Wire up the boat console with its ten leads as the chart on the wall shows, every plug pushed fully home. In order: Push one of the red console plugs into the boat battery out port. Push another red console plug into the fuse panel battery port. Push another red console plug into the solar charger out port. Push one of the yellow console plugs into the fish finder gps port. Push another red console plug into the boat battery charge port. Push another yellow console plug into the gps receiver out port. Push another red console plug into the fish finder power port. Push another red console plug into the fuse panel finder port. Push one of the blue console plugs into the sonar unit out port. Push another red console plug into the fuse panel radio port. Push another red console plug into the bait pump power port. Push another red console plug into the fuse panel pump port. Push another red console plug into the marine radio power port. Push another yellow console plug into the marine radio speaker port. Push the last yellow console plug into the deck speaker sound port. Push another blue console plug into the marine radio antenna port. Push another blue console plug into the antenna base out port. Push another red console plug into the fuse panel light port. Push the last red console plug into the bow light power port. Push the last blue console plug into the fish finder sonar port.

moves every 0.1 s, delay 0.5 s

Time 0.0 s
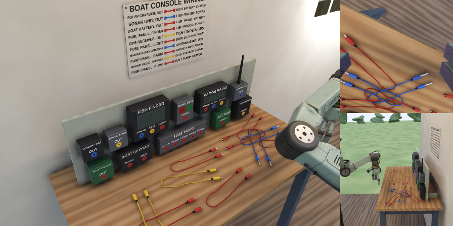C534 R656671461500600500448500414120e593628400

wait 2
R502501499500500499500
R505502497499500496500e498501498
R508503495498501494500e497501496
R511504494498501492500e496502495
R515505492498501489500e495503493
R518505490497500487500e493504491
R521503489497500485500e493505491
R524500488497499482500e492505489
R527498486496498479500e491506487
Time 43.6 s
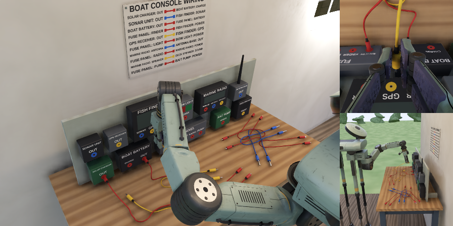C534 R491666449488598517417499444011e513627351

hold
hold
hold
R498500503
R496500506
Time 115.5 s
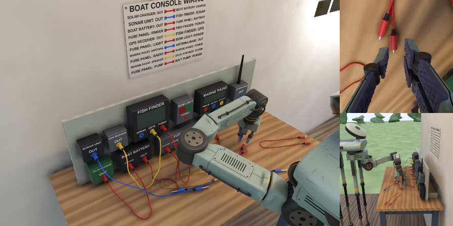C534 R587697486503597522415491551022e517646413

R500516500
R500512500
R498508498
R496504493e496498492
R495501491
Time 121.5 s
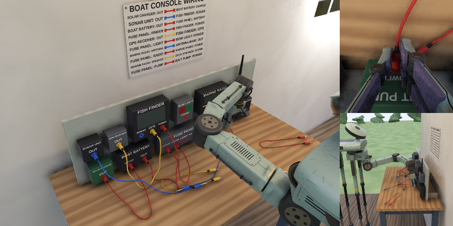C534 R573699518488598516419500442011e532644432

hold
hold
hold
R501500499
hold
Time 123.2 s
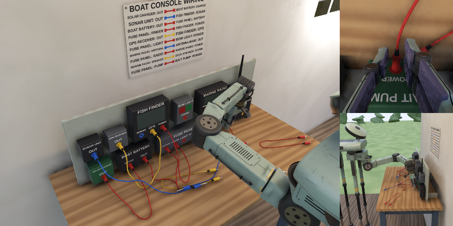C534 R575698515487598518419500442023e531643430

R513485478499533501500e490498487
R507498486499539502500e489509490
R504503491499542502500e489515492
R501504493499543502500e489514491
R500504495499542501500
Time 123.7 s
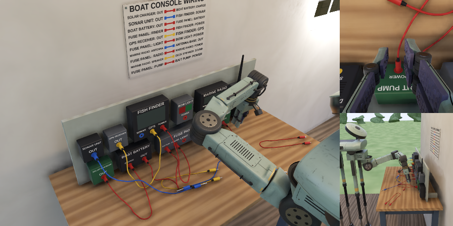C534 R584683501490598520409500458023e528636425

R500505496500541501500
R500505496501542502500e493519496
R500509496501541502500e495516497
R499516496501541502500e495519497
R499521497501538501500e497523500
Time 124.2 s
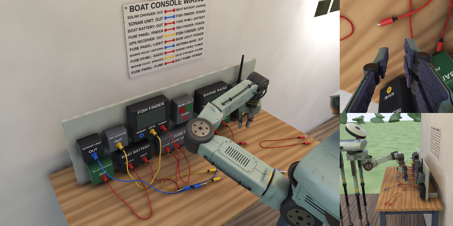C534 R586684496503598521406496533023e522642420

R499522498501534501500e497521499
R499518499501526500500
R499513499501518500500
R499508499500511500500
hold
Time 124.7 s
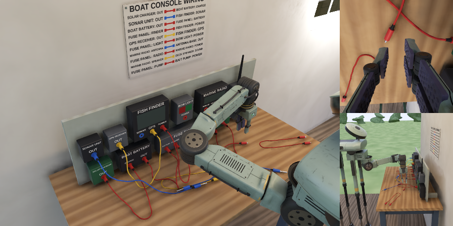C534 R586691494515598516455493589023e519654418

hold
hold
R501505500
R501511500500499500500
R502516500500498500500
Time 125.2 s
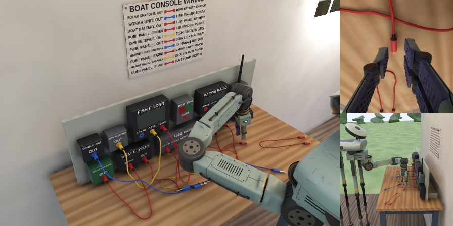C534 R586697493520597511485492598023e519659418

R502518500
R501517500501499500500e499506498
R500516499
R500511499
R500508500
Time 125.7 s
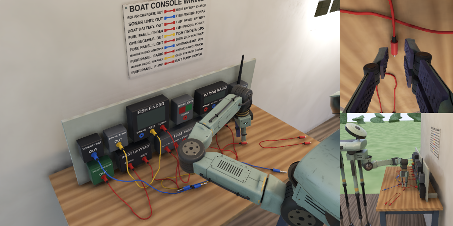C534 R586701493519597511483492598023e518662418

hold
R500502500
hold
hold
R500502500499500500477
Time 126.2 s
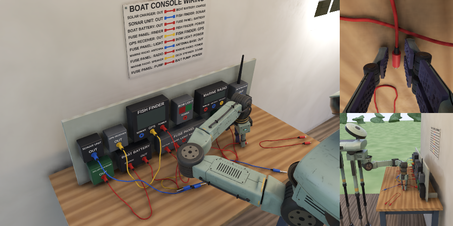C534 R586708493519597512482491598023e518665417

hold
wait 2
R500502499500500500500
R500502499
hold
hold
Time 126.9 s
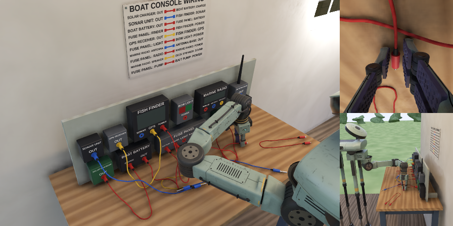C534 R586708493519597512482491598013e518665417

R499498499
R497491499
R493480499500496500500
R489471498500490500500
R485468497499482499500e495480491
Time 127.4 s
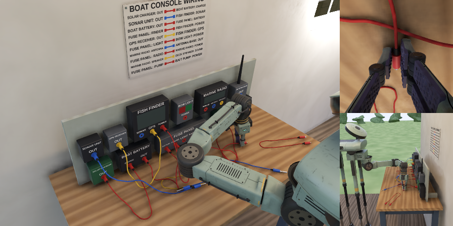C534 R586708493519597513482491598012e518665417

R481471496499472498500e493479486
R478477495500465497500e491483481
R478485495500463497500e491487480
R477492495500461497500e492490481
R477497495501461497500e492492480
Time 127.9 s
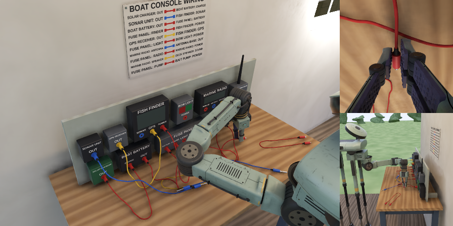C534 R582697492518597515468492594012e516659415

R477500494501462497500
R476502494501461498500
R477505494502461498500
R477508494502460498500e496493486
R477512495502461499500e498493491
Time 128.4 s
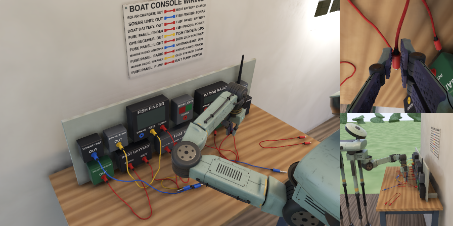C534 R569690490509596525414495550011e512653404

R478515496502463499500e498499494
R478516499503468500500e499501497
R479514505502476500500e500501501
R482511510501484500500
R487506513
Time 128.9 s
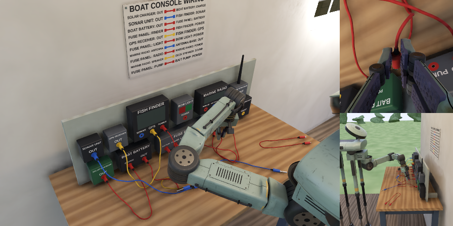C534 R557693486492595529402498479011e509650396

R493502510
R497500504
hold
R500500500
hold
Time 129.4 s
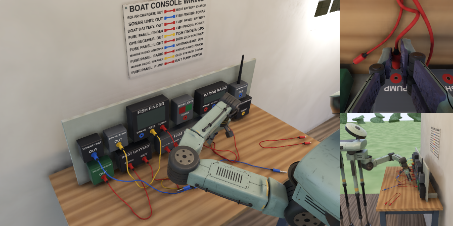C534 R546700490482595526418500443011e509651398

R499500503
R496501508
R494501510
R495500508
R497499505
R497500504
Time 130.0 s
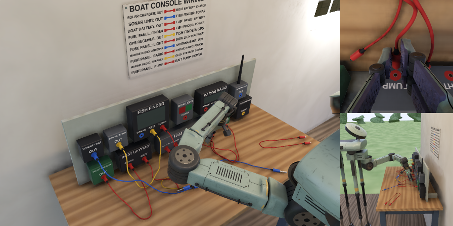C534 R545700491482595527418500443011e510651398

R497501505
R496501506
R496501507
R495501508
R495501508
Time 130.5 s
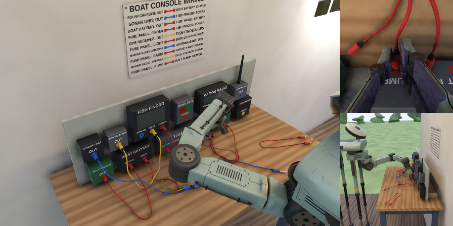C534 R543700495482595526418500443011e510652401

hold
R498501503
R500501500e499496496
R501501498e499496496
Re499498497
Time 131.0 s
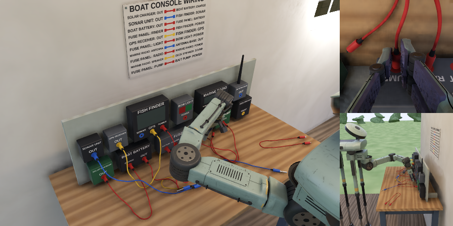C534 R542700497482595526418500443011e511652402

hold
hold
R502500499500500500511
hold
R501500499
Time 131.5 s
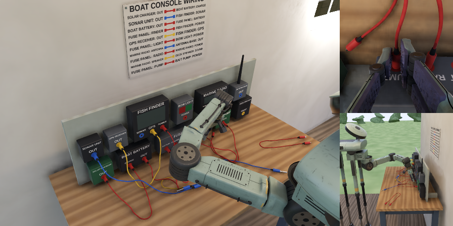C534 R542700497482594527418500443011e511651401

hold
R502499496
R508497488
R512489482
R514478479
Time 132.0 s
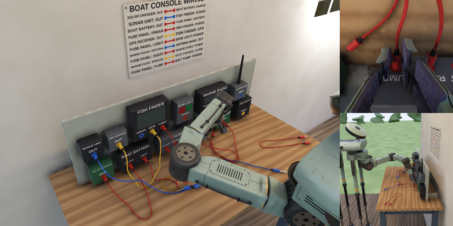C534 R542700496481594528418500443022e511651401

R517469476
R521463471499502500500e501478489
R520470483496511501500
R517486508492525504500
R512500532490534506500
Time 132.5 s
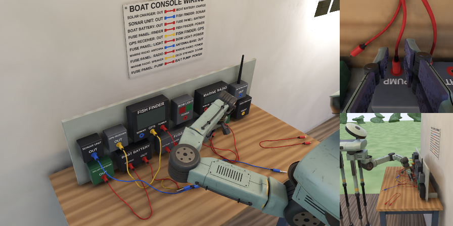C534 R546697491481594528418500443023e510649397

R507506547491536507500
R502514545493531506500e516504537
R499526532496520505500e510508523
R498529520499512503500
R497524512500506502500
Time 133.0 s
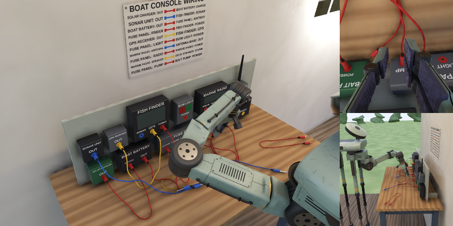C534 R555683484484595526408495460023e511642398

R498514507
R499506502501501500500
hold
R500500500500500500500
hold
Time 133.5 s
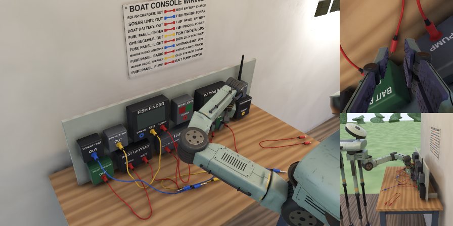C534 R557694504486597522402483509023e518647415

R500500500
R499502500
R499507502
R498513503500501500500
R498517504
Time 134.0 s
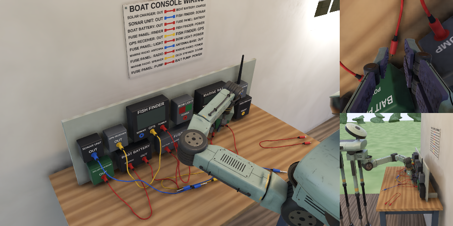C534 R556697505485596522402483510023e518648415

R498518503
R499518502e499507500
R499514501e499504499
R499510501e499504499
R500506500e499504499
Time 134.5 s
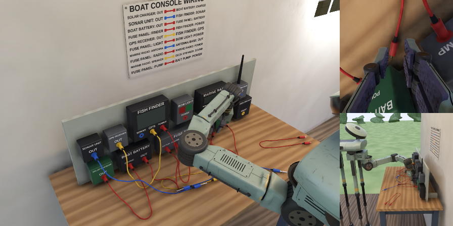C534 R556700506485596522402483511023e518650415

R500503500e500500500
hold
hold
hold
R499503501500501498500
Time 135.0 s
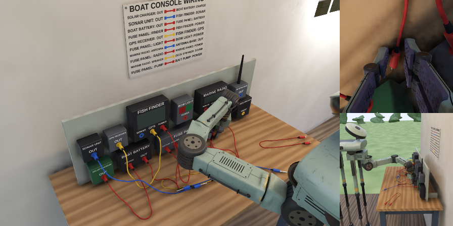C534 R555708507486596522402483511023e517654416

R498503501500501497500
R498503501500500498500
R499503501500500499477
hold
hold
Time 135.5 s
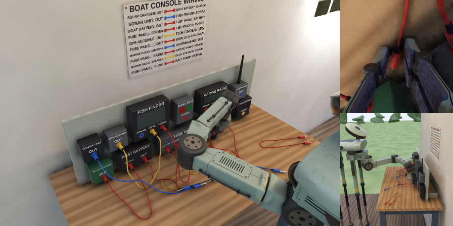C534 R555708507487597522402484512022e517654415

hold
hold
hold
hold
hold
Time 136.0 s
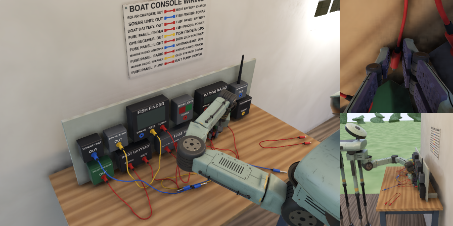C534 R555708507490597522402487512013e517655415

R500500499
R502495495
R504486491499499500500
R506474486500496499500
R507465481500491499500
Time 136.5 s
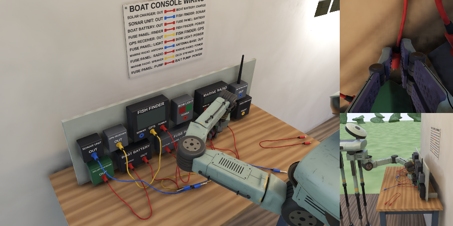C534 R555708507489597523402486512012e517655415

R503456477499481497500e498475489
R499447475499472494500e499469487
R496445476499468493500e501470488
R492445480500467493500e502471488
R489455490501472495500
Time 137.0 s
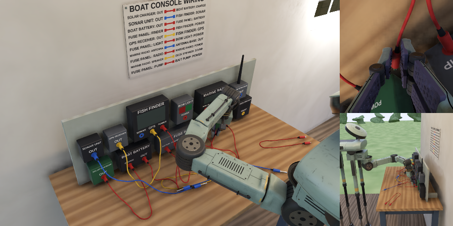C534 R557699501489597522401487505011e516651412

R487467500501478496500
R488483508500488498500
R489495511
R494501508500499500500
hold
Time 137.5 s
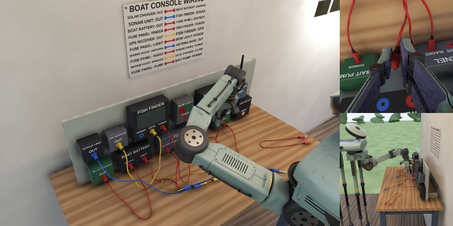C534 R554670490489598517412498452011e516635406

hold
hold
hold
hold
R496500505500497500500
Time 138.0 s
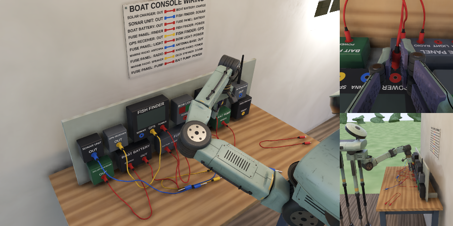C534 R550666494489598515418500443011e518634408

R493500510500495500500
R494500510
R496500507
R497500505
R497500504
R497500505
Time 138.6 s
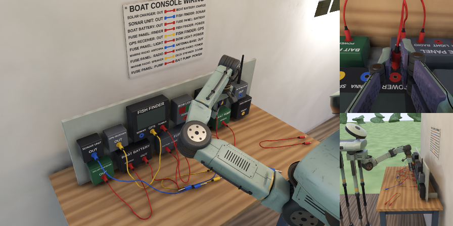C534 R549666495489598515419500441011e518634408

R496500506501499501500
R495500507e502497501
R494500507e502497502
Re500500500
hold
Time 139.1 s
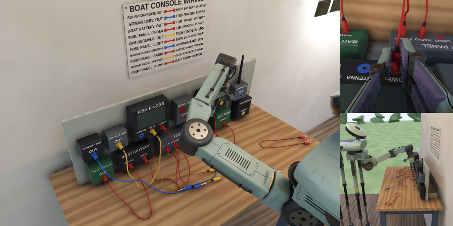C534 R547666498489598515421500439011e519634411

R499500500
R501500498
R501500497
hold
hold
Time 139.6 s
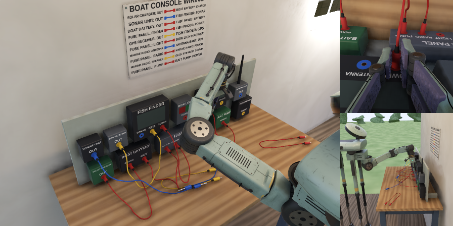C534 R546666500489598514421500439011e520633412

R501500497499500499511
hold
hold
R500500500
hold
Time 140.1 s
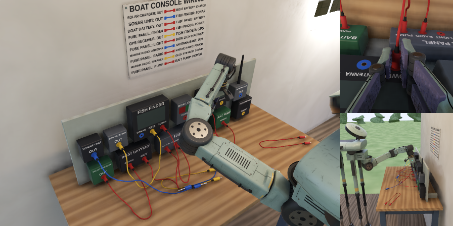C534 R546667500488598516421500439011e519634411

hold
R503498496
R507495489
R512487482e499490491
R516478478e500485488
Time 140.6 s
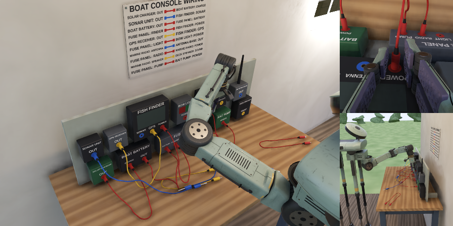C534 R546667499488598516421500439022e519634411

R519471471500504500500e499486486
R523470463499512500500e498487483
R518480461499522501500
R506498465499532501500e486508472
R494510470498539501500e483513465
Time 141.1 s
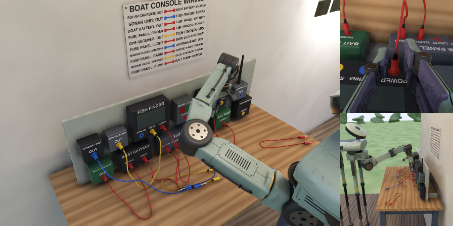C534 R550663494488598516421500439022e519630407

R488512474499541502500e487508463
R487510475500541502500e488511464
R487508475500541501500e490512466
R487510477500541501500e492515471
R487515477500541502500e492519471
